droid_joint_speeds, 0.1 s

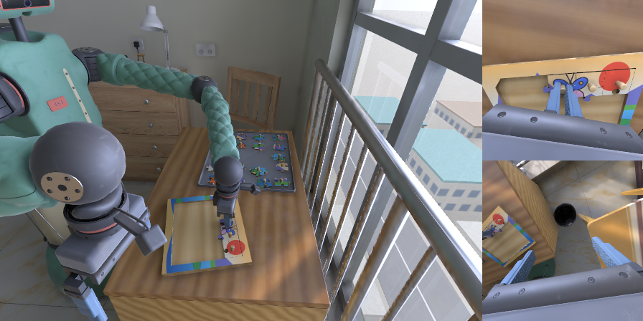R joints 107 63 -95 81 -84 101 -162, 827 -595 325, 0 0 -100, 0 -100 0, 110. L joints 84 5 -94 70 -94 83 -108, 860 -186 30, 0 0 -100, 12 -99 0, 10. Torso joints 563. Base. Camera 1053 -780 702, -21 80 -56, 96 26 2

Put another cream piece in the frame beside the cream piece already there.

[0.00, 0.00, 0.00, 0.00, 0.00, 0.00, 0.00, 0.00, 0.00, 0.00, 0.00, 0.00, 0.00, 0.00, 0.00, 0.76, 0.000, 0.000, 0.000, 0.00]
